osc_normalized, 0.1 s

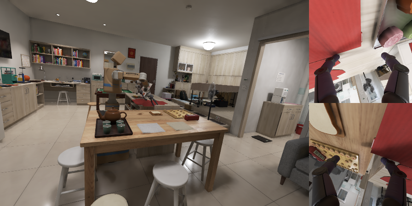R 532 -308 32, 54 -28 -79, 1 94 -33, 106, tips 0 -62 146, 0 61 146. L 536 244 34, 56 25 -79, 0 95 31, 107, tips 0 61 146, 0 -62 146. Base. Camera -135 -1860 386, 38 90 -19, 92 -37 9

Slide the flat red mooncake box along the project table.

[-0.068, -0.003, -0.004, 0.002, 0.036, -0.010, -0.68, 0.000, 0.000, 0.000, 0.000, 0.000, 0.000, -0.076, -0.002, 0.000, 0.000, 0.043, 0.018, -0.64, 0.000, 0.000, 0.000, 0.000, 0.009, 0.002, 0.000, 0.000, 0.000]
